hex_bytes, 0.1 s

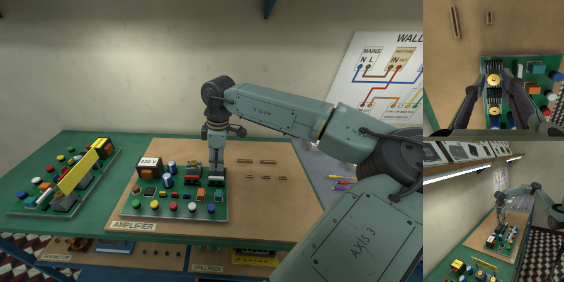R 17 416 419, 0 100 0, -9 0 -100, 33. Base. Head 4 38. Camera 504, 0 62 79, 100 0 0

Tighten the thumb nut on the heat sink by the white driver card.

7FB8007FF8007FB5B2B8A800800800800800
